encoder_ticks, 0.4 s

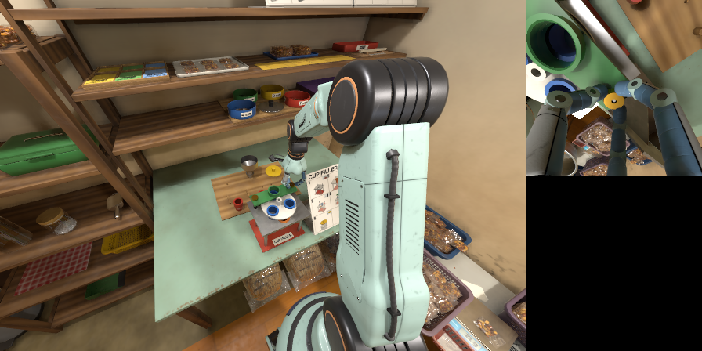R joints 18 24 104 2 49 53, 462 -144 1031, 0 0 -100, 32 -95 -1, 20, tips 0 -18 146, 16 0 145, -12 16 146. Torso joints 320. Base. Head -24 44. Camera 43 176 1576, 65 -30 -70, -41 -91 0
2247,2317,3230,2069,2605,2647,20,0,-18,146,16,0,145,-12,16,146,320,0,0,2048,1771,2549

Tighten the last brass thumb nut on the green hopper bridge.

2248,2317,3230,2070,2604,2649,38,0,-26,146,25,11,146,-22,16,146,320,0,0,2048,1773,2550
